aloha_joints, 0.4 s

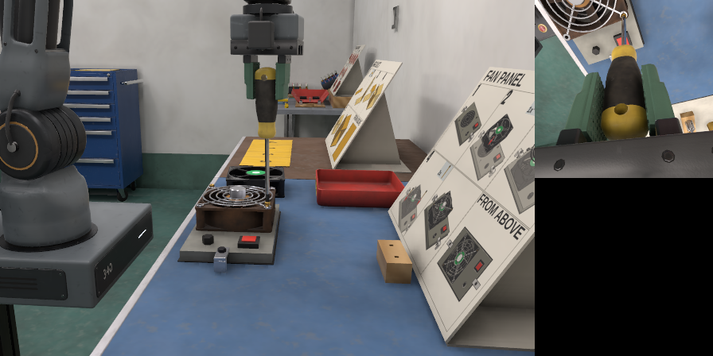R joints 7 2 100 -1 78 -88, 442 -48 233, 0 -2 -100, 99 -15 1, 31. Torso joints 398. Base. Camera 503 -768 288, -8 97 -25, 100 9 1
[0.115, 0.035, 1.742, -0.019, 1.361, -1.529, 0.33, 0.398, 0.000, 0.000, 0.000]

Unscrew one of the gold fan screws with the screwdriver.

[0.115, 0.032, 1.742, -0.018, 1.362, -1.827, 0.23, 0.398, 0.000, 0.000, 0.000]
